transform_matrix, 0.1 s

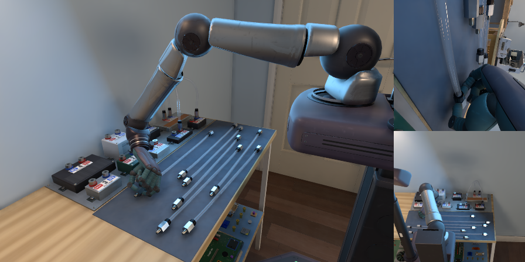R 518 254 4, 3 74 -67, -99 -7 -12, 6, tips 18 31 107, 18 60 107, 6 44 72, -10 40 64, -21 39 58. Base. Camera 85 650 451, 46 -79 -40, -87 -49 -3
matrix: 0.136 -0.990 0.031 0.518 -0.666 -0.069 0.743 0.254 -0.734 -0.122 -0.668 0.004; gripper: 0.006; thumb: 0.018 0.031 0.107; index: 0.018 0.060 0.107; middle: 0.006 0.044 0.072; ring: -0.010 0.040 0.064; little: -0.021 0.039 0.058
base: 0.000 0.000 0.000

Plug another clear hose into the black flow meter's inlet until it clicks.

matrix: 0.136 -0.990 0.030 0.518 -0.666 -0.069 0.743 0.254 -0.734 -0.121 -0.669 0.014; gripper: 0.000; thumb: 0.018 0.043 0.100; index: 0.020 0.049 0.101; middle: 0.006 0.044 0.069; ring: -0.010 0.040 0.062; little: -0.020 0.039 0.055
